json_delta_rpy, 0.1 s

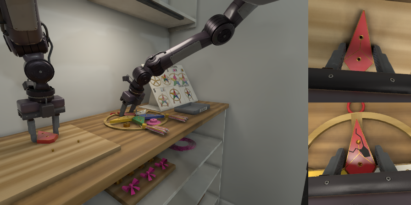R 596 106 884, 48 15 -87, 30 -95 0, 57. L 501 446 888, 17 4 -98, 25 -97 0, 51. Base. Camera -99 456 1085, 79 -59 -19, -60 -80 -1

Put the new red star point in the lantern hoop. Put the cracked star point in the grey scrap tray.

{"right": {"grip": 0.22}, "left": {"grip": 0.11}}
